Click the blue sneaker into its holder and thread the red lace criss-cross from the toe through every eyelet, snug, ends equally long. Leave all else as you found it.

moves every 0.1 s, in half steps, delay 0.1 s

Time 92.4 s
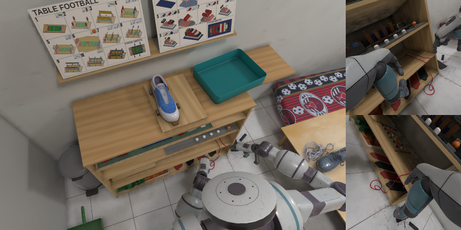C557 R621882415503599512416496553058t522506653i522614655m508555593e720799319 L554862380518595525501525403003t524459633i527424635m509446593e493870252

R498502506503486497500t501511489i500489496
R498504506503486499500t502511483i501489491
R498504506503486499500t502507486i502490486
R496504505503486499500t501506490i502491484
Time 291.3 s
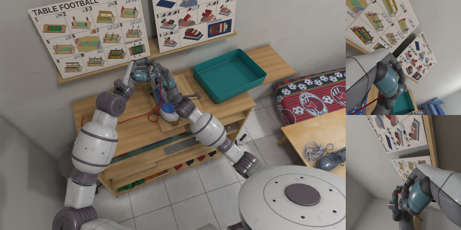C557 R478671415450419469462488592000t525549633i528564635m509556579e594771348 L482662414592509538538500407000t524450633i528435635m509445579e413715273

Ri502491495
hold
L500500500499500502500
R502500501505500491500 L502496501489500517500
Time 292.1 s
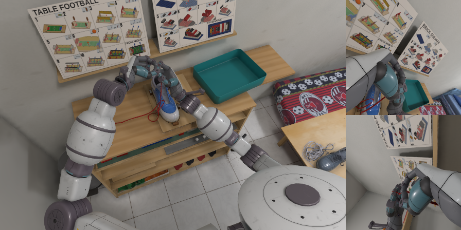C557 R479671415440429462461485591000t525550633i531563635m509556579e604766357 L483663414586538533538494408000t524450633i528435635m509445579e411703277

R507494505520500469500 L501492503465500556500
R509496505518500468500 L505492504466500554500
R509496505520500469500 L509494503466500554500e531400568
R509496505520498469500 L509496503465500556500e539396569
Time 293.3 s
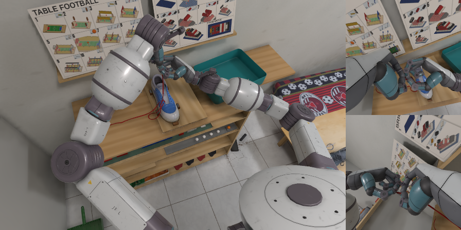C557 R482671417417478448452480585000t525550633i531563635m509556579e643717388 L483664414519598492550484415000t524450633i528435635m509445579e428657309

hold
L504500501
R502500501 L506502502
R502500501 L506502502
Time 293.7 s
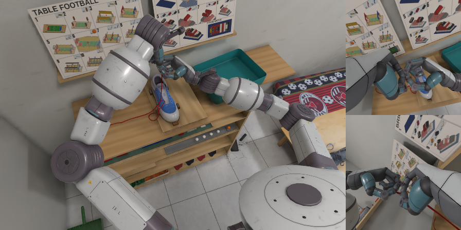C557 R482671417417478448452480585000t525550633i531563635m509556579e643717388 L483664414519598492550484415000t524450633i528435635m509445579e428657309

hold
hold
hold
hold
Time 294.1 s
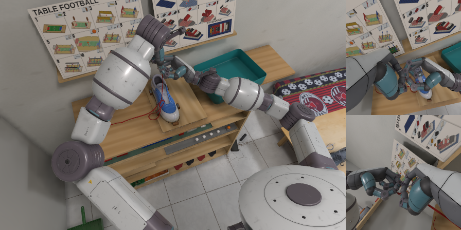C557 R482671417417478448452480585000t525550633i531563635m509556579e643717388 L484664414519598492550484415000t524450633i528435635m509445579e429657309

hold
hold
hold
hold
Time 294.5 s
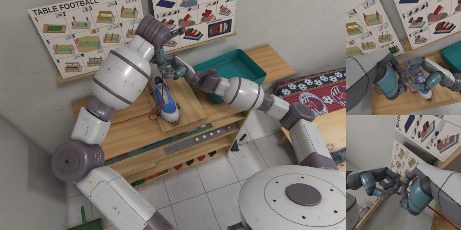C557 R482671417417478448452480585000t525550633i531563635m509556579e643717388 L484664414519598492550484415000t524450633i528435635m509445579e429657310

hold
hold
hold
hold
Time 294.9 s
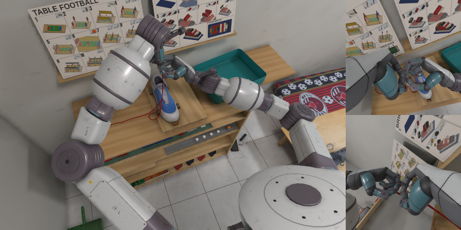C557 R482671417417478448452480585000t525550633i531563635m509556579e643717388 L484664414519598492550484415000t524450633i528435635m509445579e429657310

hold
hold
hold
hold
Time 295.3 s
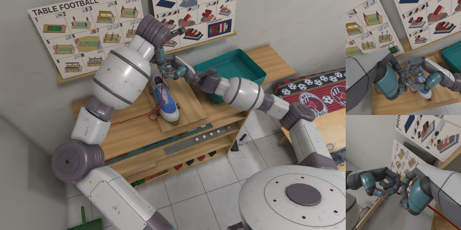C557 R482671417417478448452480585000t525550633i531563635m509556579e643717388 L484664414519598492550484415000t524450633i528435635m509445579e429657310

hold
hold
R502502501
R504504501
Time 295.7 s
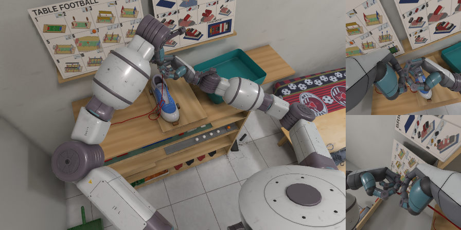C557 R482671417417478448452480585000t525550633i531563635m509556579e643717388 L484664414519598492550484415000t524450633i528435635m509445579e429657310

hold
hold
hold
hold
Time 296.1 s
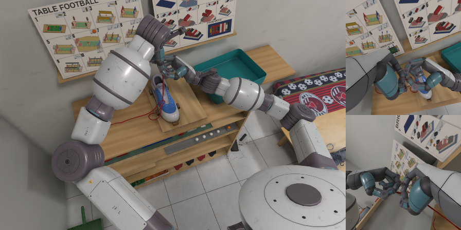C557 R483671417417478448452480585000t525550633i531563635m509556579e643717388 L484664414519598492550484415000t524450633i528435635m509445579e429657310

hold
hold
R498500499
hold
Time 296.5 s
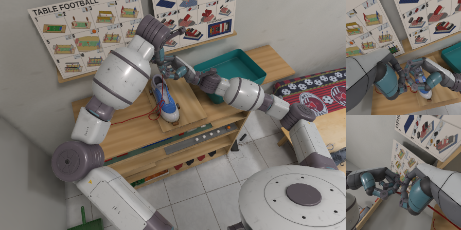C557 R483671417417478448452480585000t525550633i531563635m509556579e643717388 L484664414519598492550484415000t524450633i528435635m509445579e429657310

hold
hold
hold
hold
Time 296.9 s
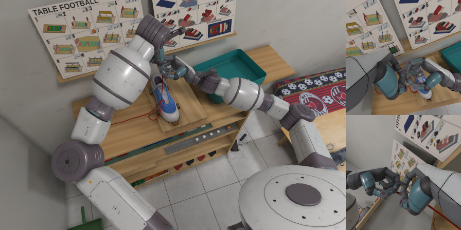C557 R482671417417478448452480585000t525550633i531563635m509556579e643717388 L484664414519598492550484415000t524450633i528435635m509445579e429657310

hold
hold
hold
hold
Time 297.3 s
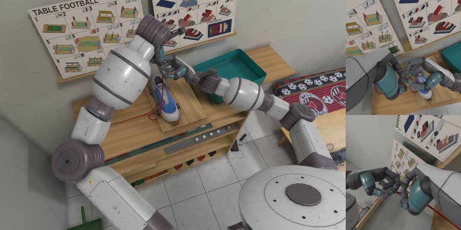C557 R482671417417478448452480585000t525550633i531563635m509556579e643717388 L484664414519598492550484415000t524450633i528435635m509445579e429657310

hold
hold
hold
hold
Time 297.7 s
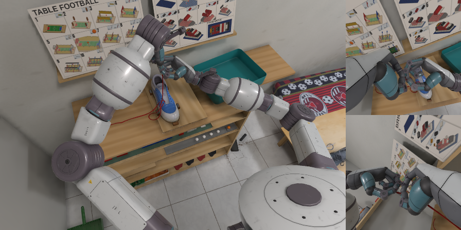C557 R482671417417478448452480585000t525550633i531563635m509556579e643717388 L484664414519598492550484415000t524450633i528435635m509445579e429657310

hold
hold
hold
hold
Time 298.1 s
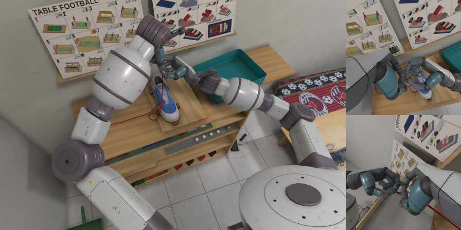C557 R482671417417478448452480585000t525550633i531563635m509556579e643717388 L484664414519598492550484415000t524450633i528435635m509445579e429657310

hold
hold
hold
R500502500
hold
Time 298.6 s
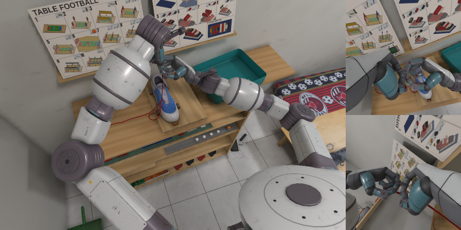C557 R482671417417478448452480585000t525550633i531563635m509556579e643717388 L484664414519598492550484415000t524450633i528435635m509445579e429657310

hold
hold
Lt502492495i502508495m500500501
Lt501498498i500501498m500501506
Lt500506500i499493500m500501511
